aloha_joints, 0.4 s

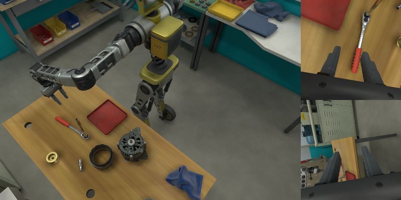R joints 97 86 -103 120 -52 37 23, 420 -218 324, 40 75 -53, 2 -59 -81, 40. L joints 63 100 -76 91 93 -98 -5, 223 578 225, -36 -3 -93, -8 100 0, 40. Torso joints 469. Base. Camera -568 835 1176, 34 -47 -82, -81 -59 0
[1.092, 1.746, -1.324, 1.581, 1.623, -1.712, -0.085, 0.36, 1.695, 1.506, -1.800, 2.100, -0.904, 0.650, 0.395, 0.36, 0.469, 0.000, 0.000, 0.000]

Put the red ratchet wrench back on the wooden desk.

done
